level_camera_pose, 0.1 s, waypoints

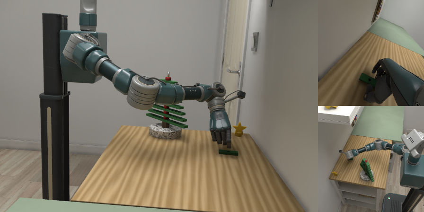R 281 383 1140, 27 96 -5, -13 -1 -99, 22, tips 16 21 106, 17 73 108, 6 43 74, -10 40 66, -21 39 60. Base. Camera 409, 1 21 98, 100 -5 0
R570596535527596495487499401022t500500500i500500500m500500500r500500500l500500500 B500500500

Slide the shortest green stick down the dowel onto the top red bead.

R570599534527596496488499401022t501499501i500501500l499500499 B501499500
